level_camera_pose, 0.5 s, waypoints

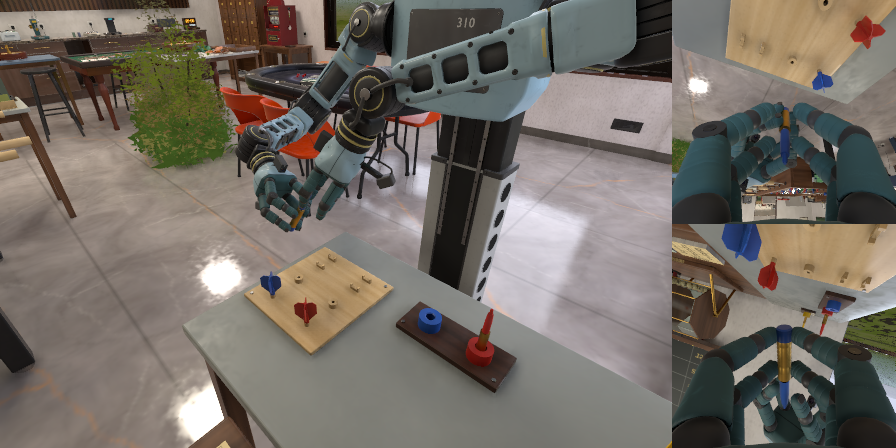R -84 341 569, 45 36 -81, 77 30 56, 8, tips 19 -11 131, 19 12 130, -19 12 130, -19 -12 131. L -39 299 552, -45 88 17, -37 -1 -93, 15, tips 19 16 131, 19 -16 131, -19 -16 131, -19 16 131. Base. Camera 487, -1 53 85, 100 2 0
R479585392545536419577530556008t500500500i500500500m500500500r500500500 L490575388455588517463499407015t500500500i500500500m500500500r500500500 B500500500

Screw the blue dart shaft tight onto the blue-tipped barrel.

R479585392545536419577530556000t500514494i500475486m500475486r500524488 L489574393454588515565545438015
